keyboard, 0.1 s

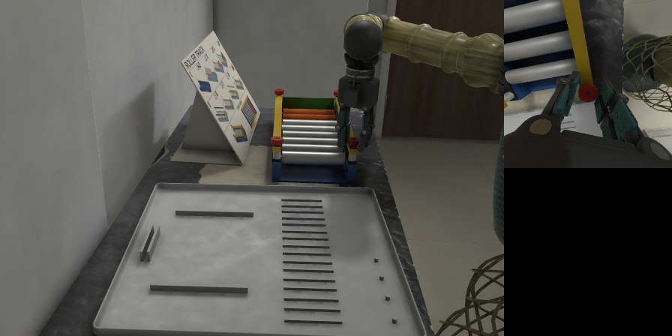R 243 464 1201, 0 100 0, 86 0 -50, 38. Base. Camera 1335, 0 41 91, 100 -1 0

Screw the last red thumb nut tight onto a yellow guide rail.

> x38
